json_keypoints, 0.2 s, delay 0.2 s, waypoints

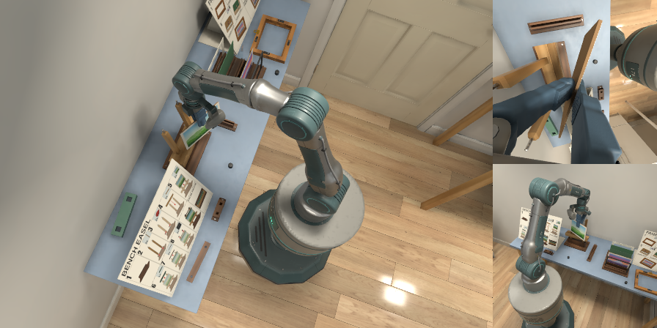R 446 -274 272, -12 9 -99, -65 75 15, 3. Base. Camera 428 329 1525, -10 -33 -94, -99 5 9
{"arm": {"points": [460.7, -284.7, 390.4, 453.9, -282.5, 270.1, 439.0, -265.3, 273.5]}, "base": [0.0, 0.0, 0.000]}

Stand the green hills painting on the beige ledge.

{"arm": {"points": [516.7, -287.3, 379.6, 504.7, -281.7, 259.9, 487.9, -271.6, 263.7]}, "base": [0.7, 0.5, 0.000]}
